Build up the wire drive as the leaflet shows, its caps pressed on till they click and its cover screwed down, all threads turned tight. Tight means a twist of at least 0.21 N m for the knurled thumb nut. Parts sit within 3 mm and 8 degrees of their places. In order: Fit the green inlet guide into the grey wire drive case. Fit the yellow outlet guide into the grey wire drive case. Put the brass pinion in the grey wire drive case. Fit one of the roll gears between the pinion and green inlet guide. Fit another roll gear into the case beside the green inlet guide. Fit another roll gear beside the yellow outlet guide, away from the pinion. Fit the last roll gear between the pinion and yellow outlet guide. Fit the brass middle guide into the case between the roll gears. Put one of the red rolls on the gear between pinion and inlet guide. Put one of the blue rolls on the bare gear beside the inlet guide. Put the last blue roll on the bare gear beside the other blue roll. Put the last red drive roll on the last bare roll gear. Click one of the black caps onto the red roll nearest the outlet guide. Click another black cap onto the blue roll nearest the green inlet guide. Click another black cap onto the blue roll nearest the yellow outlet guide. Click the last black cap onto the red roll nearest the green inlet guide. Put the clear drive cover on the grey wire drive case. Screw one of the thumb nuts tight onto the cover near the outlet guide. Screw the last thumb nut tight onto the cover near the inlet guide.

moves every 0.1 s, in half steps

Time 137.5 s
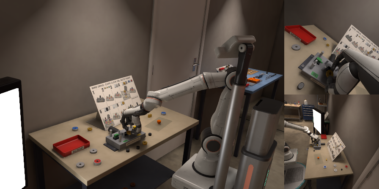C520 R494681585495600504427494568012t524541656i526586657m509564588r486561579l469559572e619580549

hold
hold
hold
R500504504499500498500
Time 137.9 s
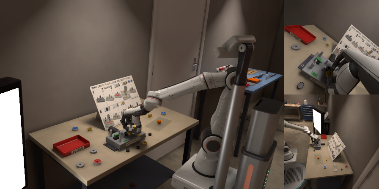C520 R494681585495600504427494568012t524542655i526586657m509564588r486561579l469559572e619580548

R500508507
R500510507
R502508503
R503508501
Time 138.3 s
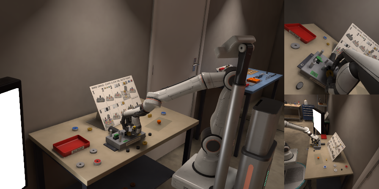C520 R494683586496600504427495568012t524542655i526586657m509564588r486561579l469559572e617580549

R502508499
R500508500
R501508502
hold
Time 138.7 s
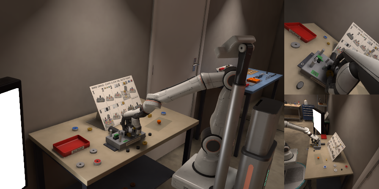C520 R494685586496600504427495568012t524542655i525586657m509564588r486561579l469559572e616579549

hold
hold
Rt500503499i500496498
Rt500499500i500499500
Ri500501500
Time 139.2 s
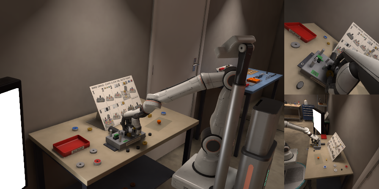C520 R494685586496600504427495568013t524541655i525586657m509564588r486561579l469559572e616579549

Rt500498500i500502500
Rt500497500i500506500m500499503r500499502l500499502
Rt500492500i499511499m500499508
Rt499492501i498511499m500499508r500497508l501497507
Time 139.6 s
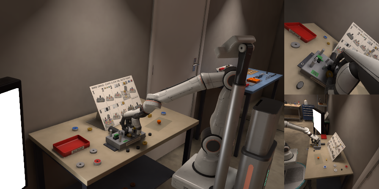C520 R494685586496600504427495568022t523535655i525594657m509563594r486560582l468558574e616579549

Rt500496499m500500509r500498506l501498505
Rm499500508l502497505
Rm499499507r500500503l501498504
Rr500500503
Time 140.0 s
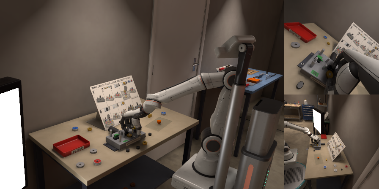C520 R494685586496600504427495568026t523533654i523599657m508562604r486558589l470554581e616579549

Rm500499502r500500503l501500503
R502490499r500500503
R502474499500502500500r500500503l500501502
R493456488500508500500r500500503
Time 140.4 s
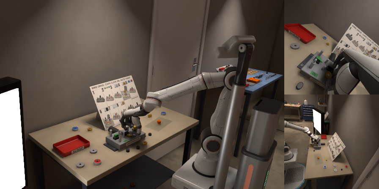C520 R494682586496600504428495569026t524533654i523599657m509561605r486558592l470555584e617580549

R480446470499518498500l500501501
R464450449499526498500
R448464435500530500500
R435480429500530500500r500499500
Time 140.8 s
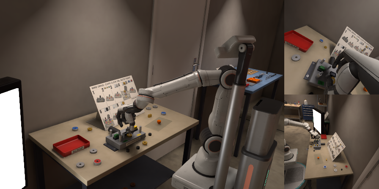C520 R485672575496600505443494582026t524533654i523599657m509561605r486558594l470555584e611579551

R429494430499530498500
R421506435499532498500
R416514443500532500500
R414524451500532500500
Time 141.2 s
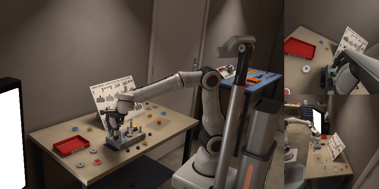C520 R467673561498600506464494593026t524533654i523599657m509561605r486557594l470555584e586581547

R414532460500530500500
R416544468498530501500
R427554478498530501500
R445558486500526500500
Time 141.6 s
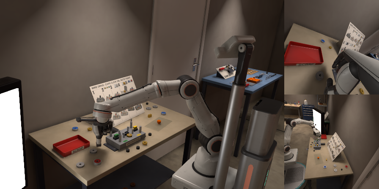C520 R451683555500600506487494599026t524533654i523599657m509561605r486557594l470555584e560592541

R467552491501520502500
R486536496499512503500
hold
R501500502
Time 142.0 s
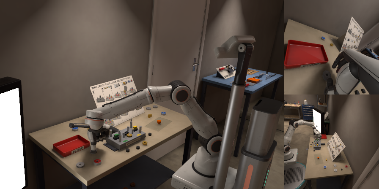C520 R447690554500600506495494600026t524533654i523599657m509561605r486557594l470555584e551598539

hold
hold
R501514502
R499530503
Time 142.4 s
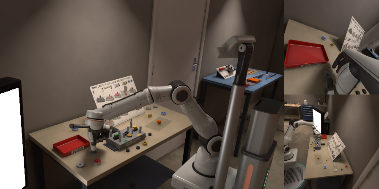C520 R447692555500600506494494600026t524533654i523599657m509561605r486557594l470555584e551598539

R499536503
R501524502
R503512501
hold
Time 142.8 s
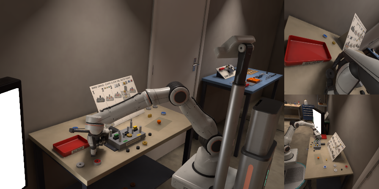C520 R447697555500600506494494600026t524533654i523599657m509561605r486557594l470555584e549600539

R503498501
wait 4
R502496499
hold
hold
hold
R503500501
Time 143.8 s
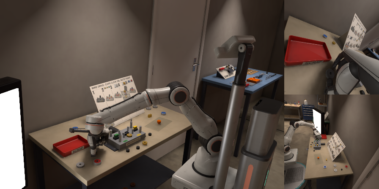C520 R447697555500600506494494600026t524533654i523599657m509561605r486557594l470555584e549600539

R504500500
hold
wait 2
Rt500504500i500497500
Rt501507500i501495500
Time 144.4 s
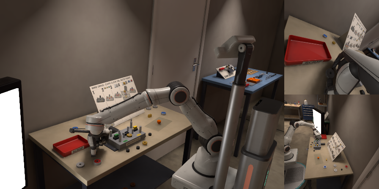C520 R447697555500600506494494600025t524534654i523599657m509561605r486557594l470555584e549600539

Ri501495500
Ri501495500
Rt499497500i500495500
Ri500499500
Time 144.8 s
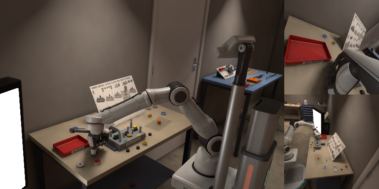C520 R447697555500600506494494600017t524539655i524593657m509561605r486557594l470555584e549600539

Rt500501499i500497498m500500499r500501498l500500499
Rm500500497r500501497l500501497
Rt501506499i501495499m500500496r500501496
Rt500504500i500497500l501501497
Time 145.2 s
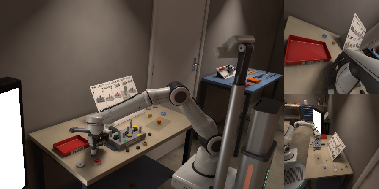C520 R447697555500600506494494600017t524539654i525592656m509561602r486558591l469556582e549600539

Ri500496499m500500498r500500498
Rt501505499i501495499m500501498r500500498
Ri501494498m500501498l500500499
Rt501506498m500500498r500501498l500500498
Rt501507498i501493498m500500498r500501498
R503498501
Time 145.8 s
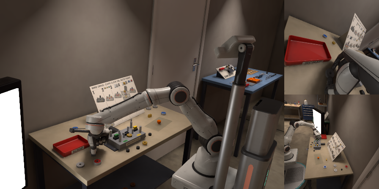C520 R447697555500600506494494600017t524539655i524591657m509562598r486558587l470557578e549600539

R503488501t501508497i501492497m500500498r500500498l500500499
R504476502
R505458504t501510497i502490496m500500498r499501498l500501498
R511444507
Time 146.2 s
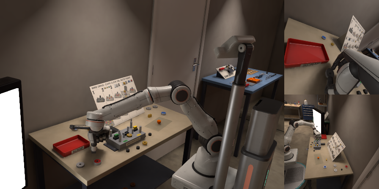C520 R448691555500600506494494600017t524539655i524591657m509562596r486559585l469557577e551598539

R522424515500496500500t501511496i502489495m500501498r500501498
R539416524500492500500
R555414535500492500500t501513495i502488494m500500498r500501498l501500499
R567424544500492500500
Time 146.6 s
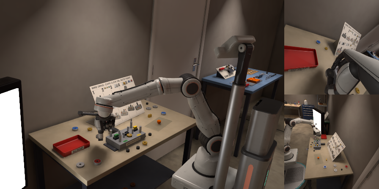C520 R456674561499600506489494599017t524539655i524591657m509563593r486560583l469558576e563590543

R579440552502492499500t501514495i502487494m500500498l501501498
R587454554501492497500
R590474556501492497500t502515494i503486493m500501498r500501498
R590490559500492500500
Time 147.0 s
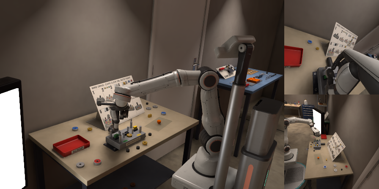C520 R473666571499600505483494598017t523539655i524591657m509563592r486560582l470559574e584581548

R579516552500494500500t502516494i503484493m500501498r500501498l500500499
R564534542501496497500
R541544527
R521538513502500499500
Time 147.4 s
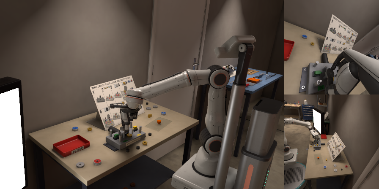C520 R486674580499600505479495598017t523539655i524591657m509564590r486561580l469559573e597579550

R506522503
Ri503484492m500500499r499500499l500501499
hold
R503498501
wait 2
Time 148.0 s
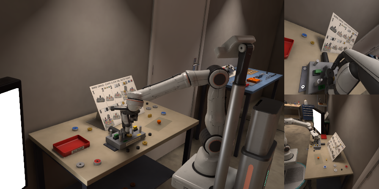C520 R487676580499600506479494598017t523539655i524591657m509564589r485561580l468560572e597579550

R503504501502500499500
R503508501
R503510501
R503508501
